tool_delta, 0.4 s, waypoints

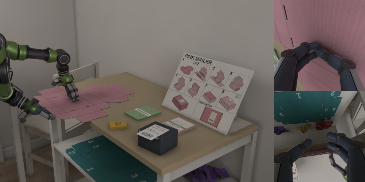R -431 694 1509, 54 64 55, -67 -7 74, 29, tips 0 -24 145, 12 23 146, -12 23 146. L -334 668 1673, 41 83 -38, -46 55 70, 0, tips 0 1 141, 12 -10 147, -12 -10 146. Base. Camera 1481, 0 35 94, 100 0 0

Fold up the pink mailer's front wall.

R436501488494513502501t500500500i500500500m500500500 L504501508499501500514t500522509i500501500m500500500 B500500500
